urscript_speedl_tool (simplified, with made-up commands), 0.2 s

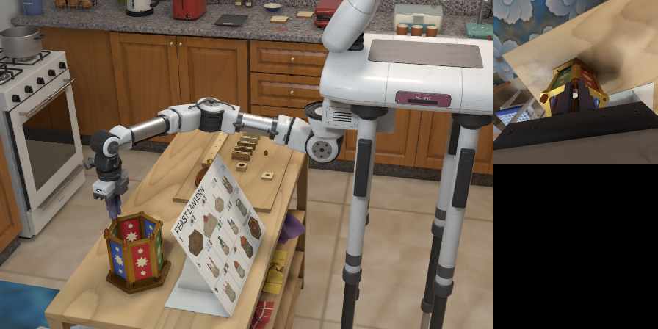R -396 994 1492, 0 100 0, 39 0 92, 13. Base. Camera 1181, -1 49 87, 100 2 0

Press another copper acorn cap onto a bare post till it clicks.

speedl(in_tool([0.000, -0.001, 0.014, 0.00, 0.00, 0.00]), a=5)
rq_move(255)
set_base([0.000, 0.000, 0.00])
